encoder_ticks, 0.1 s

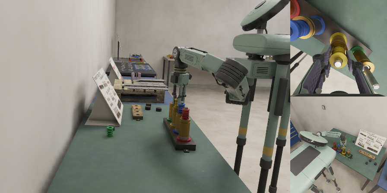R joints -65 110 63 133 -123 -95 -109, 521 -44 165, 0 0 -100, 57 -82 0, 32. Torso joints 606. Base. Camera 806 1280 485, -9 -97 -22, -100 8 5
1305,3294,2762,3561,650,966,810,32,606,0,0,2048

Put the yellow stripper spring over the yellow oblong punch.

1305,3294,2763,3562,651,967,810,50,606,0,0,2048
